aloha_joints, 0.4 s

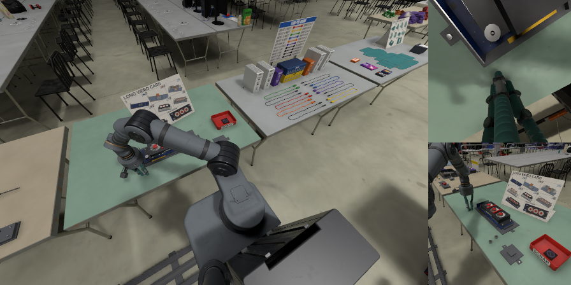R joints 6 -55 62 73 -14 52 26, 511 332 17, -1 0 -100, 16 -99 0, 19. Torso joints 775. Base. Camera 5 135 800, 53 -28 -81, -46 -89 0
[0.101, -0.966, 1.087, 1.282, -0.236, 0.911, 0.458, 0.15, 0.775, 0.000, 0.000, 0.000]

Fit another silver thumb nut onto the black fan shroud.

[0.094, -0.951, 1.025, 1.291, -0.256, 0.973, 0.302, 0.07, 0.775, 0.000, 0.000, 0.000]
